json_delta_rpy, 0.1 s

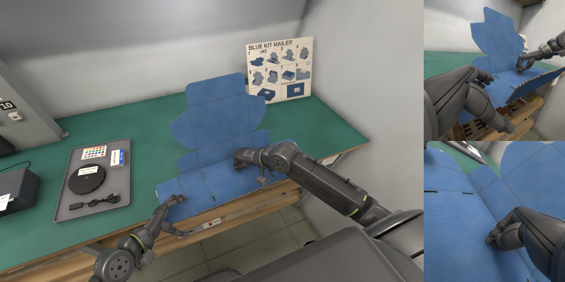R 434 -237 812, 11 10 -99, 85 50 15, 0, tips 12 53 92, 17 33 102, 4 32 98, -11 41 102, -23 43 92. L 328 -18 835, -6 -81 -58, -95 23 -23, 81, tips 12 10 103, 17 -88 104, 4 -89 105, -10 -89 102, -24 -87 86. Base. Head -20 50. Camera 121 -27 1400, 60 -22 -77, -34 -94 0

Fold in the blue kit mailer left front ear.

{"right": {"index": {"index_x": 1.1, "index_y": -0.3, "index_z": 0.0}}, "left": {"position": {"x": 0.2, "y": -3.2, "z": -0.8}, "thumb": {"thumb_x": 0.0, "thumb_y": 6.1, "thumb_z": -1.4}, "middle": {"middle_x": 0.0, "middle_y": 1.3, "middle_z": -0.5}, "ring": {"ring_x": 0.1, "ring_y": 1.5, "ring_z": 0.1}}}
